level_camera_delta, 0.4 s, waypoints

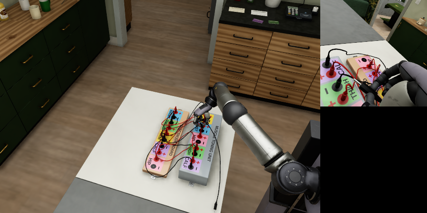R 205 997 892, 6 91 -40, -99 0 -16, 0, tips 15 30 90, 15 47 92, 5 38 53, -8 36 47. Base. Camera 1185, 0 69 72, 100 -1 0

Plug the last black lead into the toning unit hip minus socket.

R503500518500500500500t504525482i506476480m500500500r500500500 B511503502
